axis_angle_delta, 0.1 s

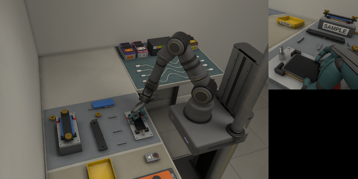R 347 -92 20, 0 56 -83, 100 0 0, 31, tips 13 11 92, 13 71 92, 5 38 53. Base. Camera 691 717 988, -27 -72 -64, -95 32 4

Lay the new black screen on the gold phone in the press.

position: 0.0 0.0 -0.1; rotation: -0.29 -0.96 -0.02 0.1; gripper: 2.9; thumb: 0.0 -0.1 0.0; index: 0.0 0.0 0.1; middle: 0.0 0.0 0.0
base: 0.0 0.0 0.0
